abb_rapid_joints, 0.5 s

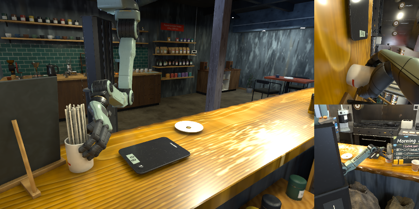R joints 84 13 103 9 -57 -75, 159 -658 62, -37 -69 -62, 88 -47 0, 73, tips 20 10 148, 27 101 150, 5 103 150, -16 100 146. Torso joints 774. Camera 502 -1134 373, -20 94 -28, 98 21 2
MoveAbsJ [83.6,13.5,102.8,9.4,-56.5,-74.5], vmax, fine, tool0;
g_MoveTo 72.7;
Set_thumb [19.8,10.0,148.3];
Set_index [27.1,100.8,149.8];
Set_middle [4.8,102.7,149.7];
Set_ring [-16.0,99.8,145.6];
Set_torso [774.3];

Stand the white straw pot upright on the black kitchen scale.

MoveAbsJ [82.1,14.4,106.9,7.5,-61.2,-72.2], vmax, fine, tool0;
g_MoveTo 56.9;
Set_thumb [20.8,34.4,146.3];
Set_index [27.1,86.8,148.8];
Set_middle [5.8,93.8,148.7];
Set_ring [-15.9,97.0,145.6];
